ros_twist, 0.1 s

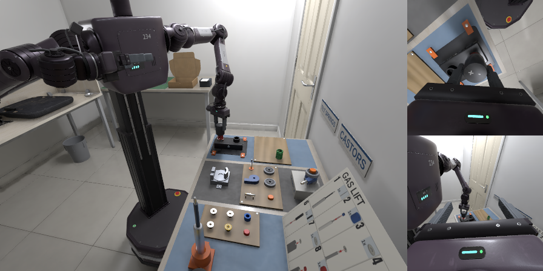R 310 -119 569, -2 100 -7, 97 4 23, 110. L 227 358 124, 0 0 -100, -99 10 0, 53. Base. Camera 894 -436 658, -62 61 -49, 72 69 -6

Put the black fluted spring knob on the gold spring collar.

right_twist: {linear: {x: 0.000, y: 0.000, z: 0.000}, angular: {x: 0.00, y: 0.00, z: 0.00}}
right_gripper: {position: 0.110}
left_twist: {linear: {x: 0.000, y: 0.000, z: 0.000}, angular: {x: 0.00, y: 0.00, z: 0.00}}
left_gripper: {position: 0.069}
cmd_vel: {linear: {x: 0.000, y: 0.000}, angular: {z: 0.00}}
